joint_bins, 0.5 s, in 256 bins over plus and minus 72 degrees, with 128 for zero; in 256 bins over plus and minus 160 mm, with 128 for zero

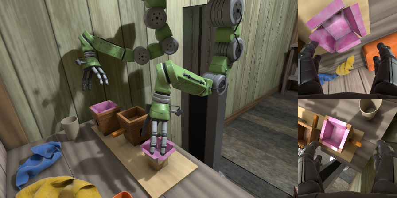R joints 32 -25 89 55 98 -158 125, 459 -307 241, 22 37 -90, 29 -91 -30, 126, tips 18 -74 147, 18 74 147, -18 74 147, -18 -74 147. L joints -5 -20 44 96 137 119 23, 503 168 136, 39 0 -92, 48 85 20, 126, tips 18 75 147, 18 -74 146, -18 -74 146, -18 75 147. Torso joints 809. Base. Camera 850 569 542, -60 -69 -41, -73 68 -8

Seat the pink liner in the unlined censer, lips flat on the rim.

128 128 128 128 128 128 128 255 128 128 128 128 128 128 128 128 128 128 128 128 128 128 123 133 127 130 165 255 128 128 128 128 128 128 128 128 128 128 128 128 128 128 128 128
